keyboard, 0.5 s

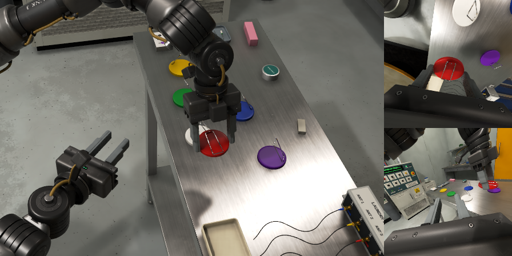R -113 794 703, 47 5 88, 88 0 -47, 33. L 92 826 744, 11 97 -22, 94 -4 33, 68. Camera 948, 4 73 69, 100 -5 0

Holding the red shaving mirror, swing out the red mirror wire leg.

R> f2 s1 i1 l1 L> a100 r11 w22 i1 e31 j2 x10
